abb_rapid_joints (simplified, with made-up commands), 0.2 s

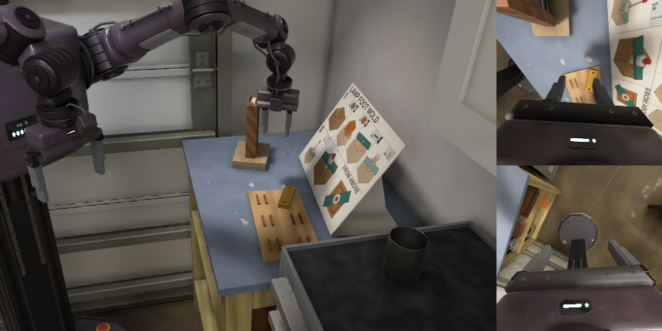R joints 156 22 -116 132 -48 45 -157, 304 -45 306, 0 0 -100, 0 -100 0, 110. L joints 120 11 107 97 63 26 -86, 344 579 187, 0 0 -100, 91 41 0, 52. Torso joints 771. Base. Camera 989 -444 774, -51 70 -51, 80 60 3
T_ROB_R: MoveAbsJ [155.8,22.1,-116.3,131.8,-47.8,45.5,-157.0], v10, fine, tool0;
T_ROB_R: g_MoveTo 110.0;
T_ROB_L: MoveAbsJ [119.9,11.0,107.3,97.0,63.0,26.3,-85.6], v10, fine, tool0;
T_ROB_L: g_MoveTo 51.9;
Set_torso [770.8];
Set_base [0.0,0.0,0.0];

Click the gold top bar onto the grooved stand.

T_ROB_L: MoveAbsJ [115.6,9.5,113.2,94.7,60.3,22.9,-81.9], v300, fine, tool0;
